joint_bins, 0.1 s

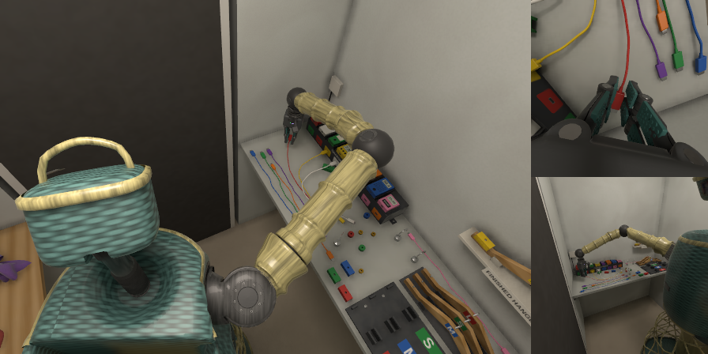R joints 112 45 46 80 -68 -66 42, 856 -411 83, 0 0 -100, 28 96 0, 16. Torso joints 668. Base. Camera -158 -211 1180, 58 -6 -81, -2 -100 6

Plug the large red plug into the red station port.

129 129 126 127 130 128 139 20 128 128 128 128
